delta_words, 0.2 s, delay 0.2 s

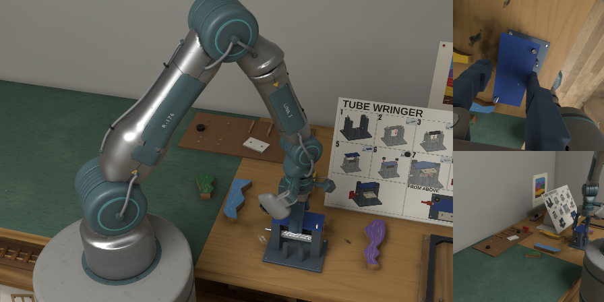R 133 1132 1139, -1 100 -1, -29 -1 -96, 64. Base. Camera 1238, -2 62 79, 100 3 0

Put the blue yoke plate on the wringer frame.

R left 2 up 2 near 1 tipaway 0 close 2
